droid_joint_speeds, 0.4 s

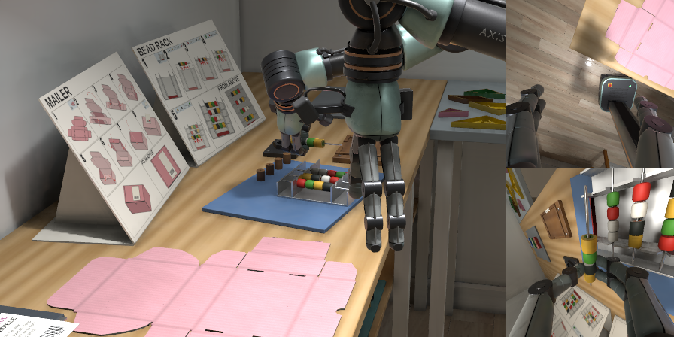R joints 2 5 77 -36 -95 -57, 362 -430 104, -24 -66 -72, 43 59 -68, 11, tips 0 -14 146, 12 14 147, -12 14 147. L joints -1 36 115 38 -108 105, 396 364 261, 0 0 -100, 0 -100 0, 126, tips 0 75 145, 12 -74 147, -12 -74 147. Torso joints 931. Base. Camera 586 1206 599, -7 -95 -32, -100 8 -2

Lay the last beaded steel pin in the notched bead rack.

[-0.10, 0.44, 0.31, 1.24, -0.18, 1.15, 1.00, 0.000, 0.000, 0.000, 0.000, 0.000, 0.000, 0.000, 0.000, 0.000, 0.00, 0.00, 0.00, 0.00, 0.00, 0.00, 0.00, 0.000, 0.000, 0.000, 0.000, 0.000, 0.000, 0.000, 0.000, 0.000, 0.000, 0.000, 0.000, 0.000]
